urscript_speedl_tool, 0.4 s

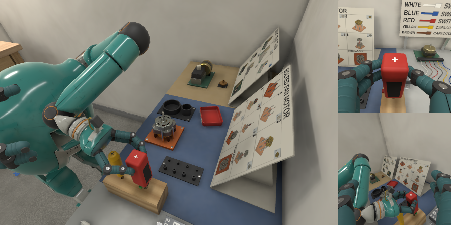R -252 175 204, 82 9 57, 55 16 -82, 126, tips 0 -75 146, 12 74 147, -12 74 147. L -109 383 259, 85 37 -39, -42 2 -91, 36, tips 0 26 145, 12 -27 146, -12 -26 146. Base. Camera 1387, -4 66 75, 100 6 0

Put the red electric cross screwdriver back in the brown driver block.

speedl(in_tool([0.000, 0.000, 0.000, 0.00, 0.00, 0.00]), a=5) # right
rq_move(0) # right
set_thumb([0.000, 0.000, 0.000]) # right
set_index([0.000, 0.000, 0.000]) # right
set_middle([0.000, 0.000, 0.000]) # right
speedl(in_tool([0.000, 0.000, 0.000, 0.00, 0.00, 0.00]), a=5) # left
rq_move(170) # left
set_thumb([0.000, 0.081, 0.030]) # left
set_index([0.000, -0.065, 0.018]) # left
set_middle([0.000, -0.065, 0.018]) # left
set_base([0.000, 0.000, 0.000])
